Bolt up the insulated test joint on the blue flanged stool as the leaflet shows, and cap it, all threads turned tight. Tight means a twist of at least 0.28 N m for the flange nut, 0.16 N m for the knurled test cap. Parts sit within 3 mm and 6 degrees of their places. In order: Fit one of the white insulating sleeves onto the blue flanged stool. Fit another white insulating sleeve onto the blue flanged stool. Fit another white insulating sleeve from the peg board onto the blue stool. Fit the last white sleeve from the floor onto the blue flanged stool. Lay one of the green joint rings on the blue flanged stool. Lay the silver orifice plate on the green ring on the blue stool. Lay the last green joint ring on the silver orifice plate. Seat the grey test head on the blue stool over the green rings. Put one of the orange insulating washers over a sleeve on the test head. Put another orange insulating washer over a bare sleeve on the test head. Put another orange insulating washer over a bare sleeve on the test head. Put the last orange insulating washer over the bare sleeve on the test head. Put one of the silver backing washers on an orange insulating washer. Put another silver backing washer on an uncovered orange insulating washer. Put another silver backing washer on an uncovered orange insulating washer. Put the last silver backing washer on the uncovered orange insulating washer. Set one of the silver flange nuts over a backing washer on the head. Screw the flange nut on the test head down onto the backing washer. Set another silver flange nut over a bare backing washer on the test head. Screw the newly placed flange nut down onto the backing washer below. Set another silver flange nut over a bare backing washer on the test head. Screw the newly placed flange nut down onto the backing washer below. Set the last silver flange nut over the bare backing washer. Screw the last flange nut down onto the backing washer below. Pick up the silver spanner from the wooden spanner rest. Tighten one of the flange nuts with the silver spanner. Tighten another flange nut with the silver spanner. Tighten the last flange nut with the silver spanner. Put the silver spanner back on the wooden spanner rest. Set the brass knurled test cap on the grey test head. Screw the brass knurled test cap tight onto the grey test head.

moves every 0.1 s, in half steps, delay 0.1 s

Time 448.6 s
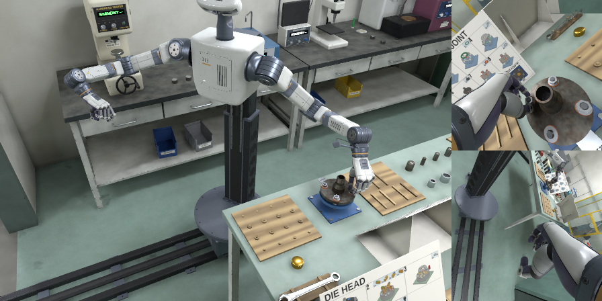C537 R356722595495597475598500481022t516521607i517572608m507544574r490540566l478539560e374690676 L623750507488599497481500598005t516467625i516438626m506456573r490460565l479461559e600717608

L500500500t505458476i508542474m500500497r500500497l501500497
L500500500500508500500t505458476i509543474m500500497r500500497l501500497
L501500498500520500500m500500497r500500497
L501500498500532500500t504459477m500500497r500500497l500500498
L501500498502536501500m500500497r500500497l500500498
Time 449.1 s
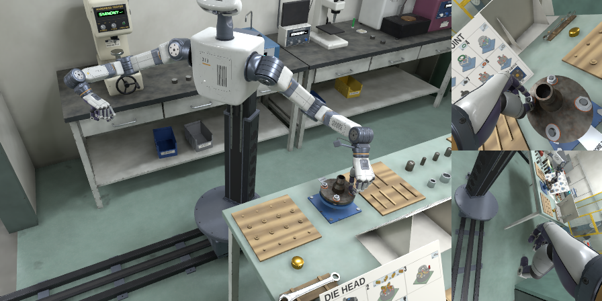C537 R356722595495597475598500481022t516521607i517572608m507544574r490540566l478539560e374690675 L623750507488599498489501599003t518466624i515438625m506456569r490460561l479461555e601716608

L499500497502536501500
L499500497500536500500m500500497r500499497l500499498
L498500499500536500500
L498500499500536500500t500459477m500500497
L496500498502536501500i509543473m500499498r499499499l500499499
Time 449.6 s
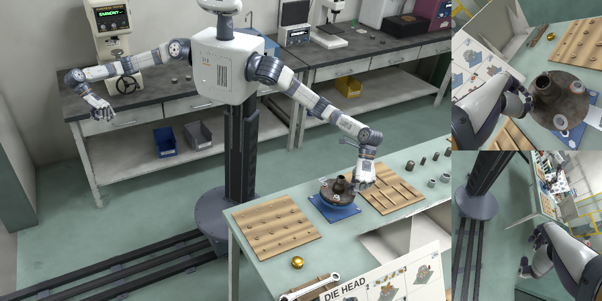C537 R357722595495597475598500481022t516521607i517572608m507544574r490540566l478539560e374690675 L624750507489599502522500597004t520466624i515438625m506456565r491459557l479460552e607711603

L496500498502536501500
L496500498502536501500
L498498499500536500500t499459476m500500499r500498499l500499499
L498498499500536500500
L496500498500536500500
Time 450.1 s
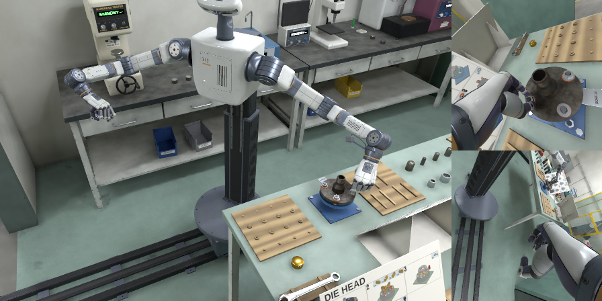C537 R357722595495597475598500481022t516521607i517572608m507544574r490540566l478539560e374690675 L624750507490599506550500587004t520466624i515438625m506455563r490457556l478458551e610708597

L496498498500530500500t498460477
hold
hold
hold
Lt497478491i505525490
